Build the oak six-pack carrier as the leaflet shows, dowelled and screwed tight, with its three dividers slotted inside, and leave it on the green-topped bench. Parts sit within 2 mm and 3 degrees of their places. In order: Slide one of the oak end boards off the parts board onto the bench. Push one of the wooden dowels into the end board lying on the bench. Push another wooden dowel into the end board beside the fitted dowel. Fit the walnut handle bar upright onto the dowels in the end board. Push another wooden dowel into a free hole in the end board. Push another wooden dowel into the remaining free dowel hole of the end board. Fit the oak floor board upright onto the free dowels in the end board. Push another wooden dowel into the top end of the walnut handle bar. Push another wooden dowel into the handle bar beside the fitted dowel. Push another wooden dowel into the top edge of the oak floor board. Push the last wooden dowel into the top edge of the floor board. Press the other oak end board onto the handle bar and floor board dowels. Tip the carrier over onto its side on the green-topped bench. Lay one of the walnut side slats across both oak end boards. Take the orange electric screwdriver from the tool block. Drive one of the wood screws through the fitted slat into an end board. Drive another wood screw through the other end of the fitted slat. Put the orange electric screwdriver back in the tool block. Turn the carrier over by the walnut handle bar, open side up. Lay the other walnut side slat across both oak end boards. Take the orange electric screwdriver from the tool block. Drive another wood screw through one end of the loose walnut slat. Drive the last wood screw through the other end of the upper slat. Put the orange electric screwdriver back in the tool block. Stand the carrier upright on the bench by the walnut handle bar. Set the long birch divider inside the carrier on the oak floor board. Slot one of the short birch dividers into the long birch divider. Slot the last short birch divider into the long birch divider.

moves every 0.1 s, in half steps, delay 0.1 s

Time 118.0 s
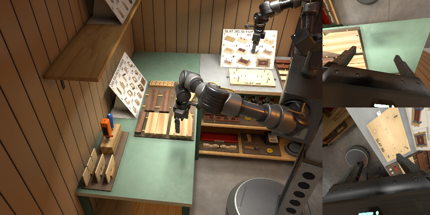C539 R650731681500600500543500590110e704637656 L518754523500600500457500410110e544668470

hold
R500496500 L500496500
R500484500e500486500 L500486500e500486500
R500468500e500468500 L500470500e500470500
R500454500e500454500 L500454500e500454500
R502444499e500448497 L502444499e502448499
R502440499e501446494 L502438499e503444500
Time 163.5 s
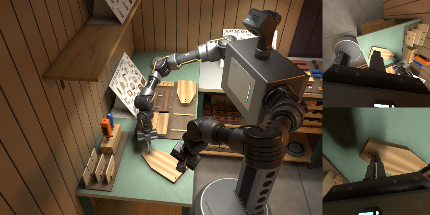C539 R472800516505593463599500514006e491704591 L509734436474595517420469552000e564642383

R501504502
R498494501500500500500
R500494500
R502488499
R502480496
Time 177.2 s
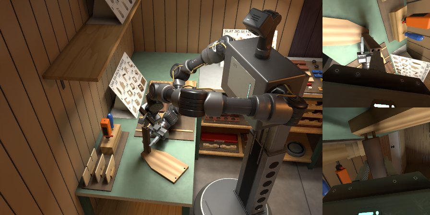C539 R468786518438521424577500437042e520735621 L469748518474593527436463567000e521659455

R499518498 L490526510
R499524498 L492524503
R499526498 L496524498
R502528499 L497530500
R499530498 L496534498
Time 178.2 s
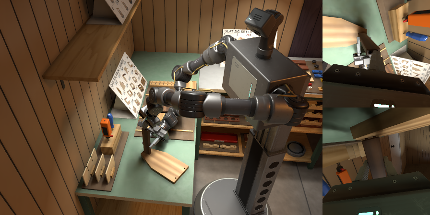C539 R468788518438519424577500436042e521738619 L468754521472592528436461566000e521664457

R499534498 L496552498
R499534498
hold
hold
hold
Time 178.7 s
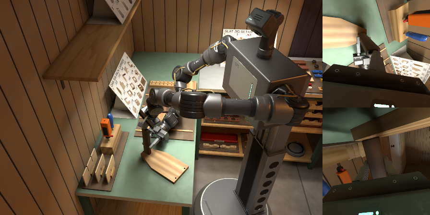C539 R468789518437518424577500436042e521738618 L468754521471592528437460566000e521665457

R499534498 L496550498
L496552498
hold
hold
hold
R499536498 L496552498
L496554498
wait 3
R499538498
R499540498 L496556498
hold
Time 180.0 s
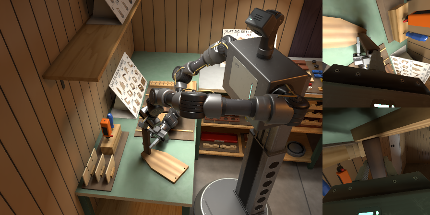C539 R468789518437518424577500436042e522738618 L468755521471592528437460566000e521665457

hold
hold
hold
R499542498
hold
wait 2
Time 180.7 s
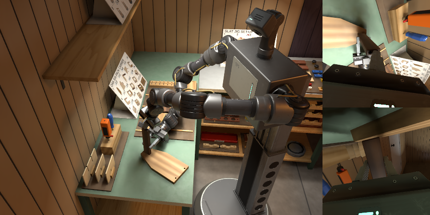C539 R468789518437517424577500436042e522739618 L468755521471592528437460566000e521665457

R500532500 L496544498
R500522500 L496530498
R500512500 L496510498
R501504502508498494516 L496490498
R501502502 L500468493
L507448483e505456482
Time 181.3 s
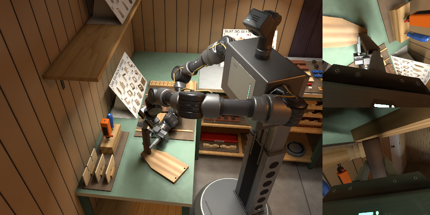C539 R468790518438521424577500436053e521738620 L468754521474593527436462567000e521662457

R502498499502500499500 L525448453499496498500e509450450
R506500501 L540462425499494498500e512456423
R510500510 L547476403500492497500e517464402
R519498523 L548484395500492497500
R532492541 L550488391498492497500
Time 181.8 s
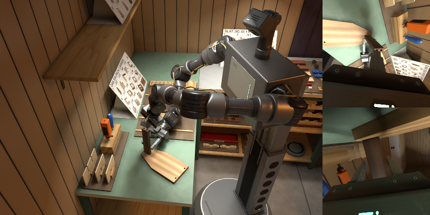C539 R469789519438522424577500437058e521737620 L474744509473593526433463565000e523653444

R541486554502502499462 L553488394498492497500
R537486574503506493500e519472562 L555486398498492497500e538476405
R531488589504512488500e521462568 L554486396498492497500e545474407
R516488606506520481500e521452575 L553488394498492497500e549476409
R507490615508524477500e524444576 L550488394498492497500e554482410
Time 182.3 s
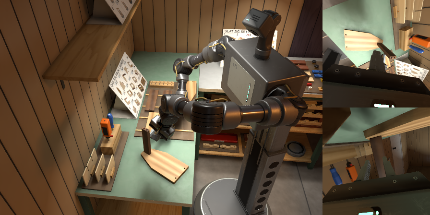C539 R477786534436526428575498434029e526731634 L486740483473594523428465560000e532647419

R500492622510526473500 L552488393498492497500e560484411
R500494622510526473500 L551486395498492497500e565484412
R502496624512526475500 L551486395499492498500e570488416
R503498625510526476500 L551486395499492498500e576490420
R503502625508524477500 L551486398498492497500
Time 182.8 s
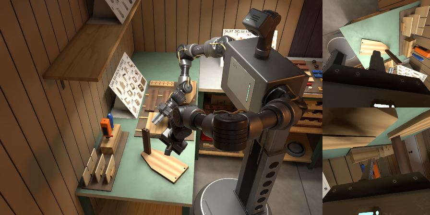C539 R478784562430545444558490419020e531715651 L498737458474594520424467556000e547643398

R504506627508522477500 L548488405498492497500
R504506624509520479500 L537492427
R504506627508520480500 L523494449499496498500
R506508626508520480500 L512498475
R506510626508520480500
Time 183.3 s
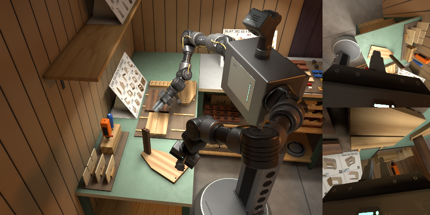C539 R479784595431562463538487408020e541695666 L509734437474595517420469552000e564642383

R504508624508520480500
R506508626508520480500
R508506622509520479500
R509506624509520479500 L502500499
R507504625508520480500
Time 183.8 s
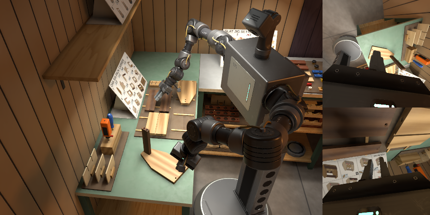C539 R480786623437574476522488403020e547684670 L509734437474595517420469552000e564642383

R508506626508520480500
R508506626509520479500
R507506625509520479500
R508504626509522479500
R510506625508522480500
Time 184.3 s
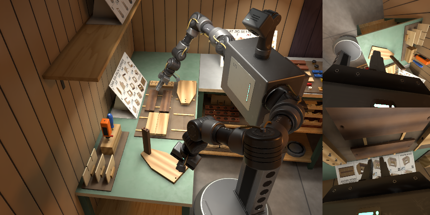C539 R482787652448585491504492400020e551676672 L509734437474595517420469552000e564642383

R510506622509520481500
R510510615507516483500
R509520604505512487500
R509530589503508490500
R509532565504504495500
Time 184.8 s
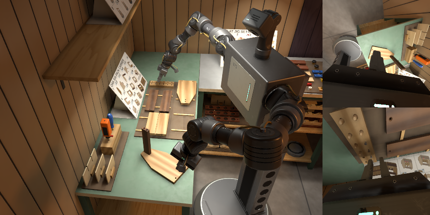C539 R485790683462592503488499401020e550678672 L509734437474595517420469552000e564642383

R507524544
R503514522
hold
hold
hold
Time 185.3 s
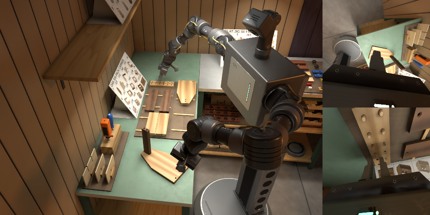C539 R486794691463593505487500401020e548681671 L509734437474595517420469552000e564642383

hold
hold
hold
R502510499500502500500
R502520499
R500528497
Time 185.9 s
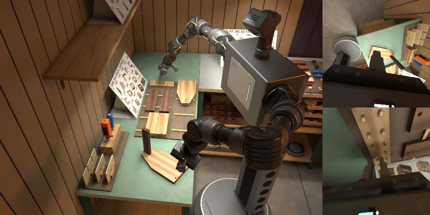C539 R486796691463593505486500401020e548682671 L509734437474595517420469552000e564642383

R499526498
R500518500
hold
hold
R502498499498500501480
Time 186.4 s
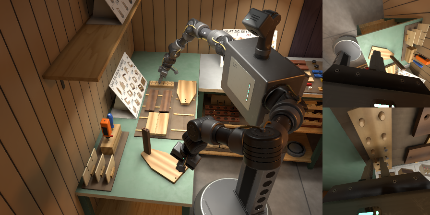C539 R486800691463593505486500401020e546685670 L509734437474595517420469552000e564642383

hold
R500500500
hold
hold
hold
R500484500
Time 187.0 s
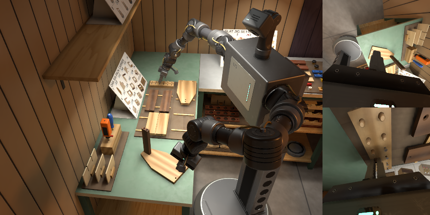C539 R486800691463593505486499401006e547685670 L509734437474595517420469552000e564642383

R500468497
R502448486500496500500
R507442465500490500500
R515456431500480500500
R523480398500472500500
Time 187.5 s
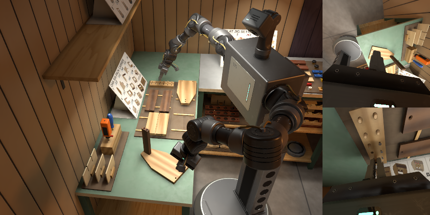C539 R487789685462593503492500400006e551676672 L509734437474595517420469552000e564642383

R527496378499466498500
R526498377499464498500e512492504 Le500502500
R526498377499464498500
R527498378500464500500
R530498379500464500500
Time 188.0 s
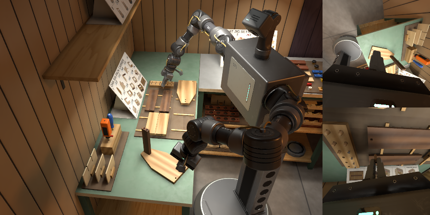C539 R493789655464593493521500402006e554673673 L509734437474595517420469552000e564643383

R527498376498464501500
R528498377497464500500
R528500377499464498500
R527498378500464500500
R528498377500464500500
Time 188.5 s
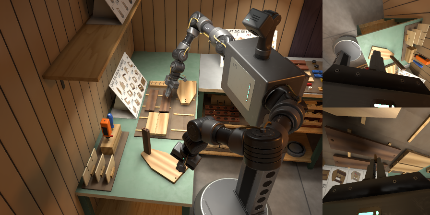C539 R500788626467593482549500413006e550677672 L509734437474595517420469552000e564643383

R528498377500464500500
R528498377500464500500
R528498377500464500500
R528498377499464498500e444550469
R530498379499466498500
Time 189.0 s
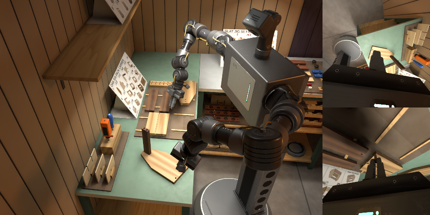C539 R507788596474593473573500431006e540689667 L509734437474595517420469552000e564643383

R527498378500466500500
R528498380500466500500
R524498378500464500500
R521500377500466500500
R516502376500468500500
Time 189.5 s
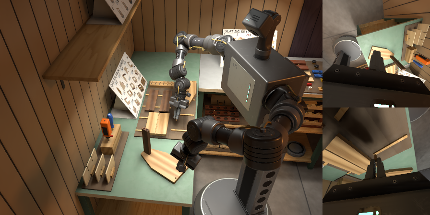C539 R513788567483593466589500455006e522703651 L509734437474595517420469552000e564643383

R511502377500470500500
R506502376502470499500e415540376
R501504377502472499500e422530372
R496506376500472500500e432522369
R490506378500474500500
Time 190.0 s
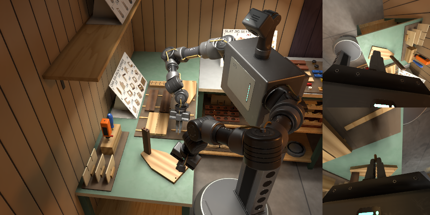C539 R514788541491593464597500475006e507712629 L509734437474595517420469552000e564643383

R487506377500476500500
R485506381500478500500
R484508379500478500500
R482508381500478500500
R482508381498478501500
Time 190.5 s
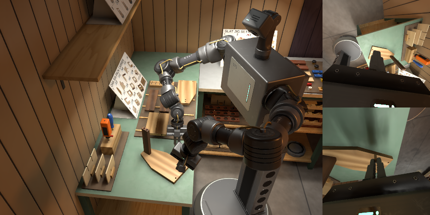C539 R511790511499593463600499495006e497715599 L509734437474595517420469552000e564643383

R483508382498478501500
R484508384498478501500
R488512393500482500500
R494518409500488500500
R502522433
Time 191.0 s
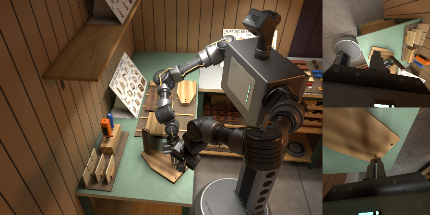C539 R507793484506593463599499512006e495716571 L509734437474595517420469552000e564643383

R505520455
R504512478
hold
hold
hold
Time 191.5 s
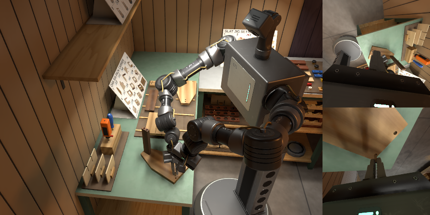C539 R508796476506593463599499514006e498717561 L509734437474595517420469552000e564643383

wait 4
R500502497
R503504493500500503500
R503504490
R505504489
hold
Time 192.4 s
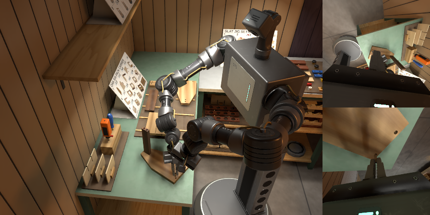C539 R508797474505593463599500514006e499717559 L509734437474595517420469552000e564643383

R502504496
R500504500
R500506500
R498506501
R500508500
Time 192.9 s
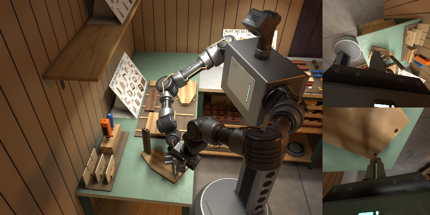C539 R508798474505593463599500514006e499718559 L509734437474595517420469552000e564643383

R501506502
R501504502
hold
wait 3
R500506500
R500510500
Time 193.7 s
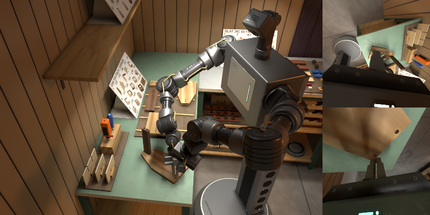C539 R508799474505593463599500514006e500718559 L509734437474595517420469552000e564643383

R500514500
R500514500500500500510
R501510502501498502508
R501504502
hold
